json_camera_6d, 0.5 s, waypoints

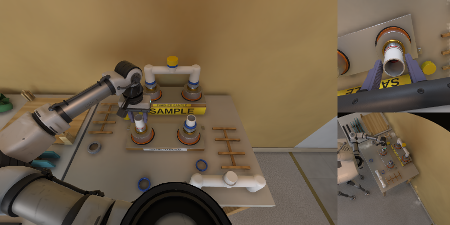R -125 29 611, -1 66 75, -100 -5 3, 45. Base. Camera 1420, 0 -66 -75
{"arm": {"position": [-0.125, 0.029, 0.611], "rotation": [-0.064, 0.751, -0.658, -0.998, -0.055, 0.034], "gripper": 0.045}, "base": [0.000, 0.000, 0.000]}

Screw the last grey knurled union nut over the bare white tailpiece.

{"arm": {"position": [-0.127, 0.012, 0.589], "rotation": [-0.064, 0.751, -0.658, -0.998, -0.055, 0.034], "gripper": 0.074}, "base": [0.001, -0.001, 0.000]}
